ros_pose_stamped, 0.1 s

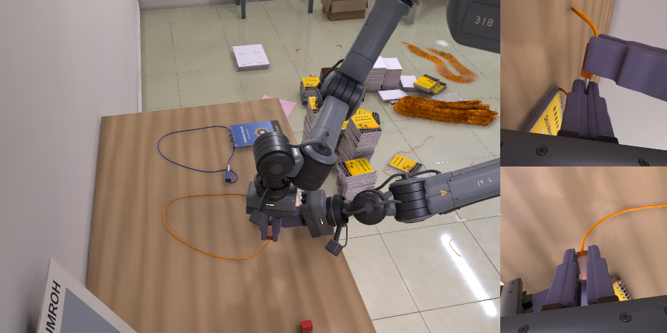R 567 -305 68, 1 0 -100, 39 -92 1, 13. L 522 -320 59, 36 -87 -34, 13 -31 94, 3. Base. Camera 1149 14 830, -64 -40 -66, -53 85 -1
right_pose: {position: {x: 0.5667, y: -0.3046, z: 0.0682}, orientation: {x: 0.980, y: 0.201, z: 0.006, w: 0.003}}
right_gripper: {position: 0.0128}
left_pose: {position: {x: 0.5223, y: -0.3195, z: 0.0590}, orientation: {x: 0.803, y: 0.161, z: 0.112, w: 0.563}}
left_gripper: {position: 0.0030}
base: {forward: 0.0000, left: 0.0000, turn_left: 0.000}

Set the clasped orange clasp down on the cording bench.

right_pose: {position: {x: 0.5648, y: -0.3054, z: 0.0677}, orientation: {x: 0.980, y: 0.200, z: 0.000, w: 0.004}}
right_gripper: {position: 0.0000}
left_pose: {position: {x: 0.5270, y: -0.3170, z: 0.0586}, orientation: {x: 0.802, y: 0.165, z: 0.116, w: 0.562}}
left_gripper: {position: 0.0000}
base: {forward: -0.0001, left: -0.0001, turn_left: 0.000}
